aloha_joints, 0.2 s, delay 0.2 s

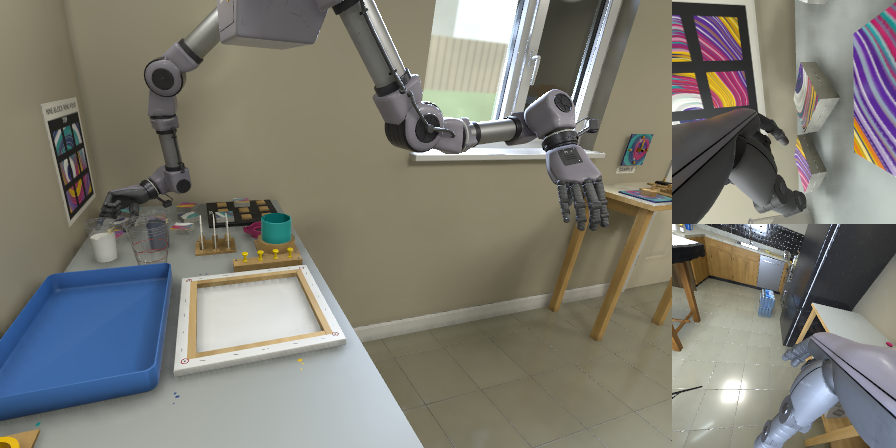R joints 29 2 67 -36 -97 119, 557 -412 252, 28 -10 -95, -47 -88 -5, 96, tips 15 -12 123, 26 105 124, 5 106 125, -16 106 122, -40 102 103. L joints -53 12 58 34 -75 114, -398 296 40, -37 -73 -57, 92 -38 -10, 45, tips 15 -6 124, 24 -87 126, 5 -44 74, -11 -40 66, -27 -38 59. Torso joints 782. Base. Camera -204 -852 474, 39 84 -37, 92 -39 6
[-0.922, 0.210, 1.020, 0.591, -1.309, 1.991, 0.47, 0.015, -0.006, 0.124, 0.024, -0.087, 0.126, 0.005, -0.044, 0.074, -0.011, -0.040, 0.066, -0.027, -0.038, 0.059, 0.508, 0.043, 1.163, -0.626, -1.699, 2.075, 1.00, 0.015, -0.012, 0.123, 0.026, 0.105, 0.124, 0.005, 0.106, 0.125, -0.016, 0.106, 0.122, -0.040, 0.102, 0.103, 0.782, 0.000, 0.000, 0.000]

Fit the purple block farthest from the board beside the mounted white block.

[-0.832, 0.197, 0.870, 0.580, -1.264, 1.959, 0.47, 0.015, -0.006, 0.124, 0.024, -0.087, 0.126, 0.005, -0.044, 0.074, -0.012, -0.040, 0.065, -0.027, -0.038, 0.058, 0.508, 0.043, 1.163, -0.625, -1.699, 2.075, 1.00, 0.015, -0.012, 0.123, 0.026, 0.105, 0.124, 0.005, 0.106, 0.125, -0.016, 0.106, 0.122, -0.040, 0.102, 0.103, 0.782, 0.000, 0.000, 0.000]
